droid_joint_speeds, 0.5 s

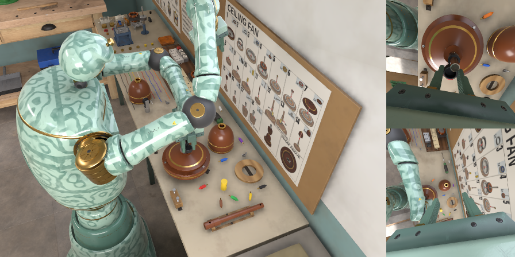R joints 117 9 -52 73 144 -145 -149, 510 -19 517, 30 28 -91, 95 1 32, 55. L joints 97 1 -96 93 120 -103 33, 400 -64 139, 0 2 -100, 100 -2 0, 31. Torso joints 311. Base. Camera 104 -901 1103, 25 67 -70, 93 -36 -1

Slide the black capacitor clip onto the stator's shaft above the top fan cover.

[0.00, 0.00, 0.00, 0.00, 0.00, 0.00, 0.00, 0.50, -0.05, 0.00, -0.02, -0.01, -0.06, 0.03, -0.01, 1.00, 0.000, 0.000, 0.000, 0.000]
